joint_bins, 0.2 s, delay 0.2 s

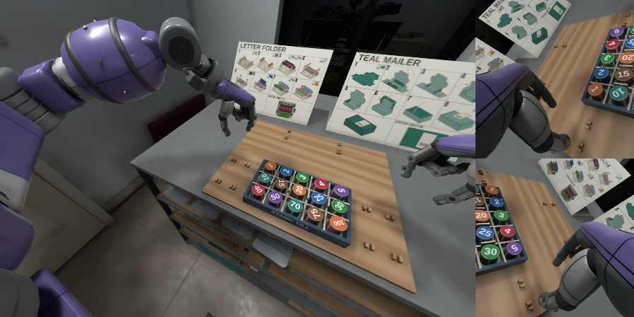R joints 149 67 -110 116 96 -54 9, 500 -202 151, 0 0 -100, 77 63 0, 29, tips 15 16 124, 15 77 126, 7 44 74, -10 40 66. L joints 118 66 -73 114 90 -66 7, 505 198 152, 0 0 -100, -75 66 0, 29, tips 14 -16 124, 15 -77 125, 6 -44 74, -10 -40 66. Torso joints 367. Base. Camera 178 37 399, 64 32 -70, 45 -89 0

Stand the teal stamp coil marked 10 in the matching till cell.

128 128 128 128 128 128 128 78 128 128 128 128 128 128 128 128 128 128 128 128 128 128 128 129 128 128 129 76 128 128 128 128 128 128 128 128 128 128 128 128 128 128 128 128
